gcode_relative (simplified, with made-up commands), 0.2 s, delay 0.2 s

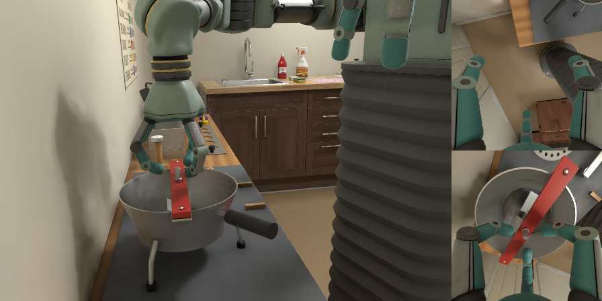R 622 -43 163, -1 0 -100, -94 34 1, 47, tips 0 -31 134, 27 17 135, -26 17 135. L 504 266 353, 0 0 -100, 0 -100 0, 142, tips 0 82 147, 71 -41 147, -71 -41 147. Base. Camera 824 493 362, -46 -84 -28, -87 48 -3

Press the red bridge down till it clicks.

T1 G91 G1 X4.0 Y-0.9 Z-11.0 A0.0 B0.0 C0.0 S79.4
T1 M100 (middle) -1.5 0.7 1.0
